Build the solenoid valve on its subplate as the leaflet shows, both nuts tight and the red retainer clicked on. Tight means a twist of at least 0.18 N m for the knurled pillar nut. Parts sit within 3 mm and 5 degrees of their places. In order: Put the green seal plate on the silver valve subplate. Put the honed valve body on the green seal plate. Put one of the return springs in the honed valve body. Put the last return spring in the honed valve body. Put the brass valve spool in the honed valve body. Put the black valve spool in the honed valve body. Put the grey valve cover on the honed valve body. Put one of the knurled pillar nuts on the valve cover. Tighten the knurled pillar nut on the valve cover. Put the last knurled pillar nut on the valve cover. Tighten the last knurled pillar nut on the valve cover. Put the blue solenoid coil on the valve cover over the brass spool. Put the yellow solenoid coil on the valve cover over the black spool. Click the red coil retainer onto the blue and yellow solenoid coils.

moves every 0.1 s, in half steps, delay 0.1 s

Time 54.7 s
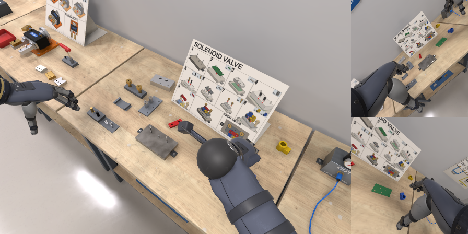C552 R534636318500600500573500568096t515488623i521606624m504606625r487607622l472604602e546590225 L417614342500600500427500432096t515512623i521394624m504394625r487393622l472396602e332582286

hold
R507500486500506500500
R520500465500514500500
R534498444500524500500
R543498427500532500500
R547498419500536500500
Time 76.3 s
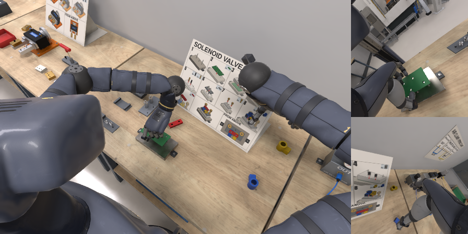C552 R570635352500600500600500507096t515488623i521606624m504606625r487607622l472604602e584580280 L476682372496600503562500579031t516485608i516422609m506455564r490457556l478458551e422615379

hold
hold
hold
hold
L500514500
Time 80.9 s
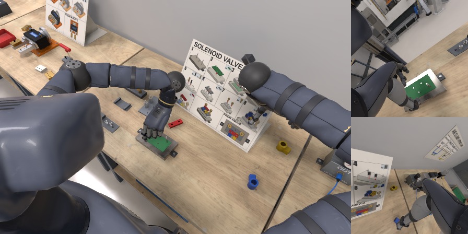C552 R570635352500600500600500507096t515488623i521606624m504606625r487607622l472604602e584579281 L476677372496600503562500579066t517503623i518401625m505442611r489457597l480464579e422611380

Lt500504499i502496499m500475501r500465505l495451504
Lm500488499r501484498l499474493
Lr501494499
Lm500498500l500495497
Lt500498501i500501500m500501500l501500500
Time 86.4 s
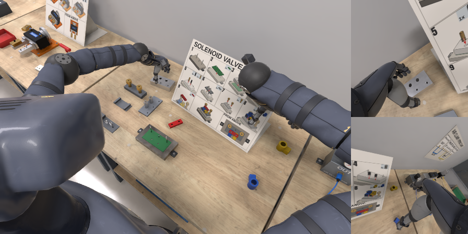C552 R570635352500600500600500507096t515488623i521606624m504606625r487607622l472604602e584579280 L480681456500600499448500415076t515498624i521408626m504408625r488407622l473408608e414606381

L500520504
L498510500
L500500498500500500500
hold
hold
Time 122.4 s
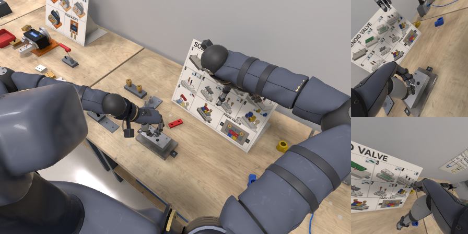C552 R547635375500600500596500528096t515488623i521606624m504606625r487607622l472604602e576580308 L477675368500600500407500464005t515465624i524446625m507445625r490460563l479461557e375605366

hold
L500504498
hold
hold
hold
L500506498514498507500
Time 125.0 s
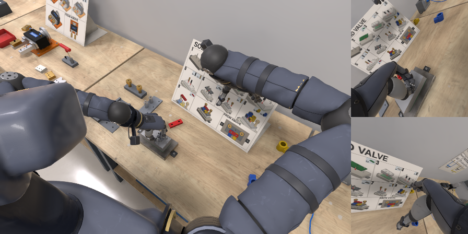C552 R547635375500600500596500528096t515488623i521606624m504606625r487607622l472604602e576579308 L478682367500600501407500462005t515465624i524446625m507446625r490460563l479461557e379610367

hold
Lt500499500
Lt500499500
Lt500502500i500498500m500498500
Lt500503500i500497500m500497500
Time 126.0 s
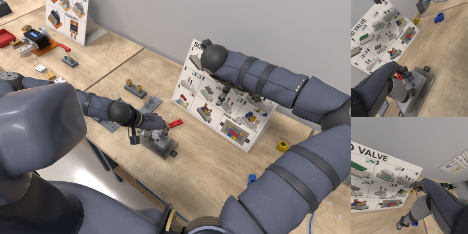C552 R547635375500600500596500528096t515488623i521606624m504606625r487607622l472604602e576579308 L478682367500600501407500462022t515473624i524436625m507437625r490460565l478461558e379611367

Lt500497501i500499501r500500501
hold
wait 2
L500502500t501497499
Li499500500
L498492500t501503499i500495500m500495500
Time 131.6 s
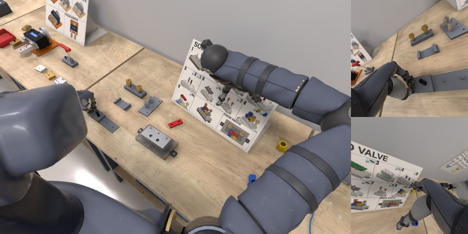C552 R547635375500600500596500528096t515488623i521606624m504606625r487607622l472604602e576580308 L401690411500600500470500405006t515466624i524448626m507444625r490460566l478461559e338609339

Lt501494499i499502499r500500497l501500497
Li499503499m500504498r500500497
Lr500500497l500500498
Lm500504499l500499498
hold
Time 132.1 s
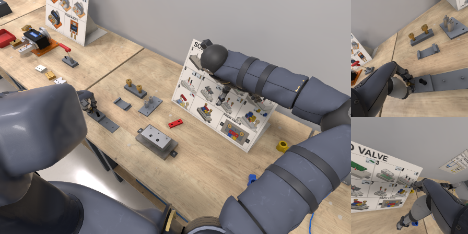C552 R547635375500600500596500528096t515488623i521606624m504606625r487607622l472604602e576580308 L401690411500600500470500405004t516464624i523447625m506444625r490460561l479461556e338609339

L500488500t500495498r500499499l500499499
L500468500
L501444492500506500500e489478487
L499424478500514502500r499499499l500500499e478470474
L518430465500516502500
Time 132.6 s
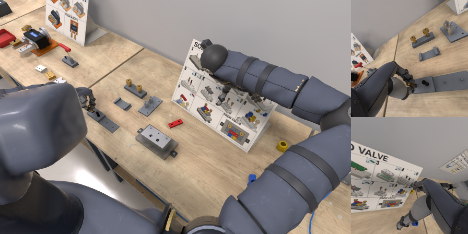C552 R547635375500600500596500528096t515488623i521606624m504606625r487607622l472604602e576580308 L401683411500600500468500405004t516465624i523447625m506444626r491459560l479460554e336607337

L557458454500516500500t500493498m500504498r500499499
L585482452500514500500t500492498r500499498l500499499
L595494452500512500500m500505498
L595498452500510500500i499504499r500499498l500499498e535498546
L596498450500510500500e545496553
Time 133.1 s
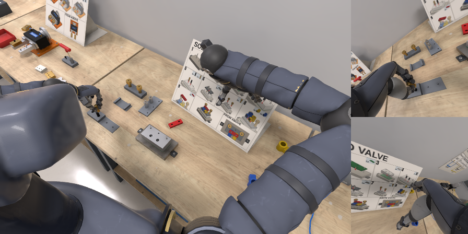C552 R547635375500600500596500528096t515488623i521606624m504606625r487607622l472604602e576580308 L417672399499600501455501411004t515464624i523447625m506444625r490458558l478459553e337604339

L596496450502510500500m499505497
L594498450502510500500
L593498452500510500500t499493498i500502499
L595496452500510500500m500504498e575502555
Re502504498 L596498450500510500500e581502551
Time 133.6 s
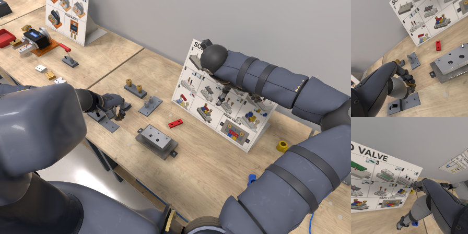C552 R547635375500600500596500528096t515488623i521606624m504606625r487607622l472604602e576580308 L443672386499600502447501415003t515464624i523448625m506444625r490457556l478458551e352605354

L593496452500510500500t500493498m500505498e585504548
Re500494500 L585498456500510500500
L573498463502508500500i499502499
L554502474502506498500
L529514484
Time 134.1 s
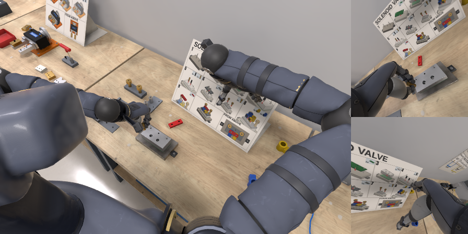C552 R547635375500600501596500528096t515488623i521606624m504606625r487607622l472604602e576579308 L467671374499600503440501420003t515464624i524448625m506444625r490457556l478458551e374605366

L511514493
L502508498
hold
hold
hold
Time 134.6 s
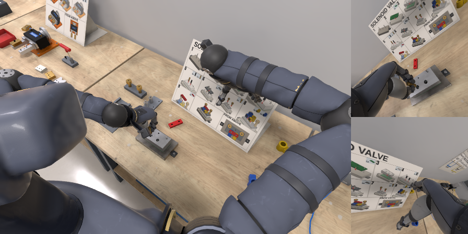C552 R547635375500600500596500528096t515488623i521606624m504606625r487607622l472604602e576579308 L472674372500600503439502421003t515464624i524448625m506444625r490457556l478458551e379608367

hold
hold
L498510500
L498518498498500502500
L500518498
L502512500
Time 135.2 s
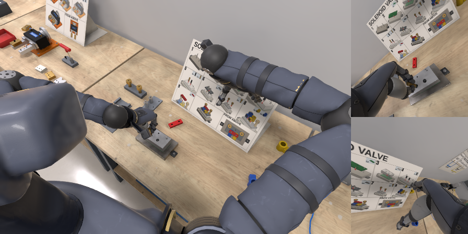C552 R547635375500600500596500528096t515488623i521606624m504606625r487607622l472604602e576579308 L471676372499600502439501421003t515464624i524448625m506444625r490457556l478458551e379609367

hold
hold
hold
L500506500
L500514500
hold
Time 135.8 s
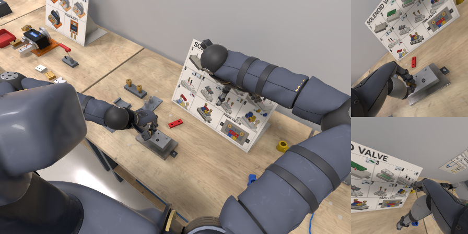C552 R547635375500600500596500528096t515488623i521606624m504606625r487607622l472604602e576579308 L472678372499600502439501421003t515464624i524448625m506444625r490457556l478458551e379611367

hold
hold
L498506500
L500512500
L500510500500500502500t500492498m500506497
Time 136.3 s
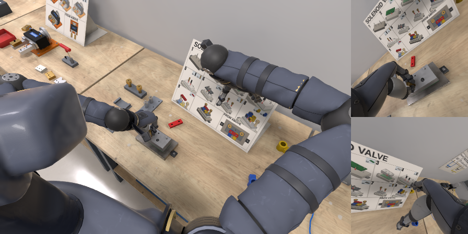C552 R547635375500600500596500528096t515488623i521606624m504606625r487607622l472604602e576579308 L471680372499600502439501421003t515464624i524448625m506444625r490457556l478458551e379612367

hold
hold
Lt500494498i500501500m500505498
Lt500498499m500502499
Lt500501500i500499500m500499500
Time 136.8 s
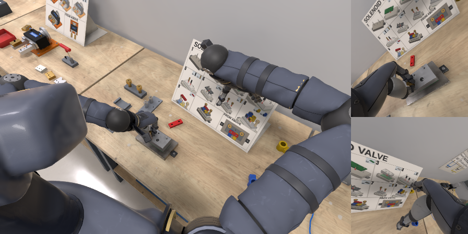C552 R547635375500600500596500528096t515488623i521606624m504606625r487607622l472604602e576579308 L471681372498600502439500421004t515464624i524448625m506444625r490457556l478458551e380612367

Lt500502500i500498500m500498500
Lt500503500i500496500m500497500
Lt500504500i500496500m500496500
Lt500508500i500488500m500491500r500501502l501502502
Lt500506500i500489500r500502506l501503503
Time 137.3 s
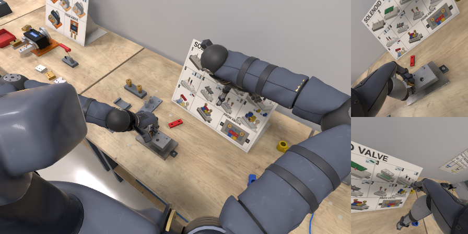C552 R547635375500600500596500528096t515488623i521606624m504606625r487607622l472604602e576579308 L471681372498600502439500421013t515469624i524443625m506439625r490457556l478458551e380612367

Lr500502506l500501504
Lm500499500r500501503l500501504
Lr500500502
Lr500500502
Ll501500502
Lr500500502
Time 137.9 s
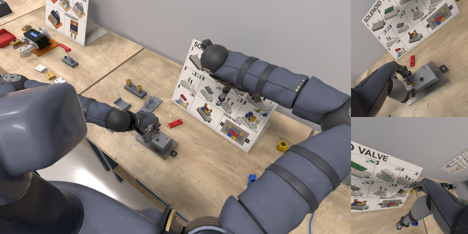C552 R547635375500600500596500528096t515488623i521606624m504606625r487607622l472604602e576579308 L471681372498600502439500421026t515474624i524433625m506433625r490460564l478461557e380612367

Lr500500502
L500496500t500502500i500498500m500498500l500500501
L500476500
L494454504i500498500
L467454520500492498500
L435464540498484498500e437474478
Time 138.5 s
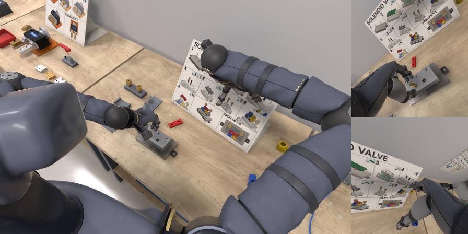C552 R547635375500600500596500528096t515488623i521606624m504606625r487607622l472604602e576579308 L471676372498600502439500421030t515475624i524431625m506431625r490460566l479461559e379610367

L418476551498478500500e428472473
L414482554498478500500
L414488552498480498500
L414492552500482498500
L413500548500484500500e437494458
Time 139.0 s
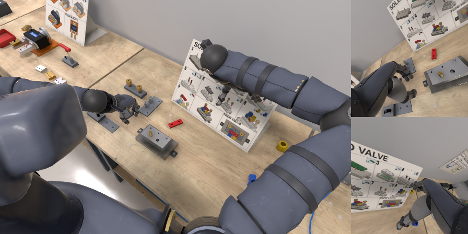C552 R547635375500600500596500528096t515488623i521606624m504606625r487607622l472604602e576580308 L450669385500600501454500411030t515476624i524431625m506431625r490460566l479461559e359604359

L411506546500486500500e441494456
L411512546500490500500e447500454
L411516544500492500500e449504453
L411520540500492500500e455504455
L415522536500492500500
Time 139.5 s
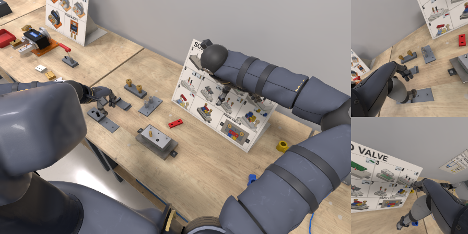C552 R547635375500600500596500528096t515488623i521606624m504606625r487607622l472604602e576579308 L426671398500600500465500406030t515476624i524431625m506431625r490460566l479461559e343604346

L430522531
L448526525500496500500
L471530512
L492526503
L500514500
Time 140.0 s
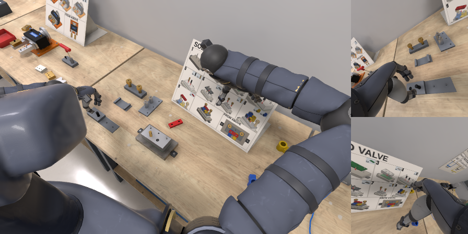C552 R547635375500600500596500528096t515488623i521606624m504606625r487607622l472604602e576580308 L409678405500600500469500405030t515476624i524431625m506431625r490460566l479461559e337606338

hold
L500500500
hold
hold
hold
L502522500
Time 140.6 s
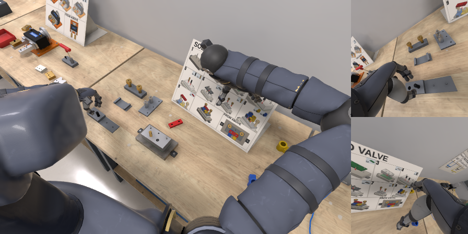C552 R547635375500600500596500528096t515488623i521606624m504606625r487607622l472604602e576580308 L409680405500600500469500405030t515476624i524431625m506431625r490460566l479461559e337607339

L502544500
L500546500
L500534500
L500518498
hold
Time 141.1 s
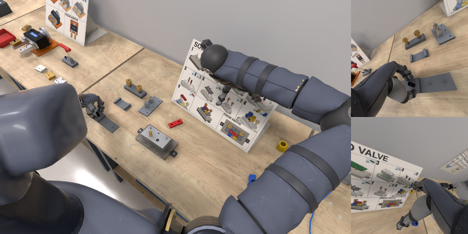C552 R547635375500600500596500528096t515488623i521606624m504606625r487607622l472604602e576580308 L409690405500600500469500405030t515476624i524431625m506431625r490460566l479461559e339610341

hold
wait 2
Lt500495500i500504500m500505500
hold
L500500500t500495500i500504500m500505500
Lt500496500i500504500m500506500
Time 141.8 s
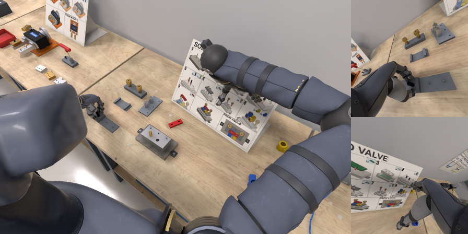C552 R547635375500600500596500528096t515488623i521606624m504606625r487607622l472604602e576580308 L409690405500600500469500405022t515471624i524434625m506435626r490460566l479461559e339610341

Lt500496500i500504500m500505500
Lt500496500i500504500m500506500
Lt500496500i500505500m500506500
Lt500496500i500505500m500506500
Lt500496500i500505500m500506499
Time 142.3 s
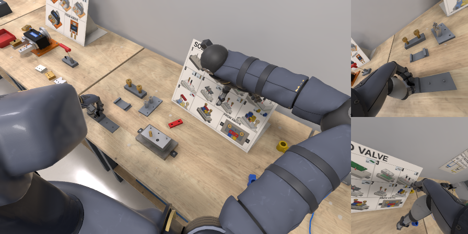C552 R547635375500600500596500528096t515488623i521606624m504606625r487607622l472604602e576580308 L409690405500600500469500405008t515466625i524442625m506444626r490460566l479461559e339610341

Lt500501500i500505500m500500499
Li500505500
Lt500498499m500502499
Lt500492498i499501499m500504499
Lt501490498m500505499r500500497l500499498
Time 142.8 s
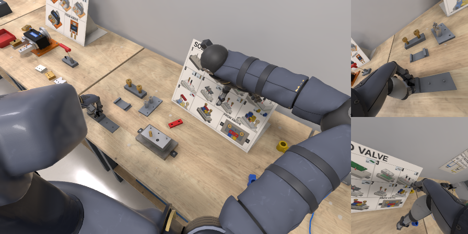C552 R547635375500600500596500528096t515488623i521606624m504606625r487607622l472604602e576580308 L409690405500600500469500405006t515466625i524447626m507445625r490460566l479461559e339610341

Li499501499l501500497
L500488500t500493498i499503499r500500497l501500497
L502468500m499505498r500500497l501500498e496480498
L523456489500502500500l500499498
L556460472500504500500t500493498r500500497
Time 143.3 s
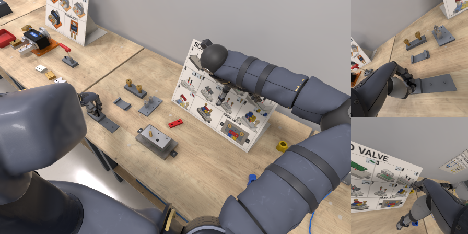C552 R547635375500600500596500528096t515488623i521606624m504606625r487607622l472604602e576579308 L409685405500600500469500405004t516464625i524445626m506446626r490460561l479461555e338608340

L583468457500506500500l500499498
L593470454500506500500t500492498r499499498
L595472454500506500500e549496547
L595472452500508500500t500491497i499504498m500505497r500499498l500499499e557494550
L595472452498508500500r500499498e561492550
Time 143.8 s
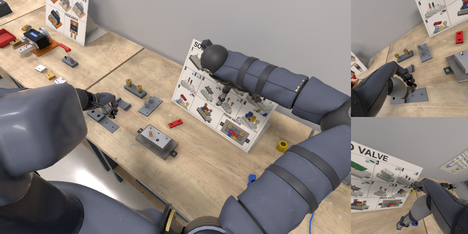C552 R547635375500600500596500528096t515488623i521606624m504606625r487607622l472604602e576580308 L433677394500600501464501407004t516464625i524445626m506446626r490459559l479460553e346607349

L595472452498508500500l500499498
L597470452500506500500r500499499
L597470452500506500500
L595472452500508500500e591490542
L595472452500508500500e596484538
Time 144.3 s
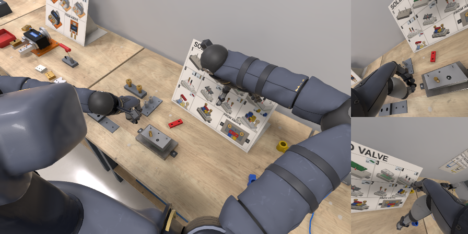C552 R547635375500600500596500528096t515488623i521606624m504606625r487607622l472604602e576579308 L460669381500600500458500409004t516464624i524445625m506446625r490458557l478458551e366606363

L589478452500510498500e588492526
L579490451500514498500e579500519
L553510457500520500500
L516530469500524500500t499492498r499499499
L495538484500522498500
